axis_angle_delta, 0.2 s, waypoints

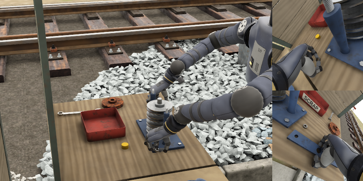R 487 -290 -4, 0 0 -100, 98 19 0, 23, tips 16 19 107, 17 70 108, 6 43 74, -10 40 66, -21 39 59. L 545 173 32, 0 0 -100, -93 38 0, 5, tips 19 -32 107, 19 -60 108, 6 -45 63, -10 -43 56, -22 -42 51. Base. Camera 715 1505 929, -6 -90 -42, -100 7 -1

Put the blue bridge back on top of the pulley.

right position: 0.0 0.0 -0.1; rotation: -0.35 0.93 -0.10 0.1; gripper: 0.6; thumb: 0.0 0.9 -0.2; index: 0.1 -0.7 -0.3; middle: 0.0 0.0 -0.2; ring: 0.0 0.0 -0.2; little: 0.0 0.0 -0.2
left position: 0.0 0.0 0.0; gripper: 0.0; thumb: 0.0 -0.6 -0.2; index: 0.1 0.9 -0.5; middle: 0.0 0.0 0.0; ring: 0.0 0.0 0.0; little: 0.0 0.0 0.0
